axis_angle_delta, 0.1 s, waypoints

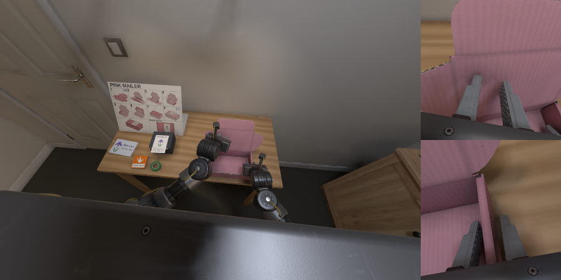R 468 -176 813, 67 1 -74, 2 -100 1, 26. L 543 -15 938, 74 -27 -62, -34 -94 0, 26. Base. Head 6 57. Camera 121 6 1558, 54 6 -84, 10 -99 0

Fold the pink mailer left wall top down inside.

right position: 1.0 0.1 4.0; rotation: -0.88 -0.48 0.07 2.4
left position: -6.4 3.4 0.0; rotation: -0.05 0.73 0.68 0.7
base: 0.0 0.0 0.0
head: -0.2 0.0
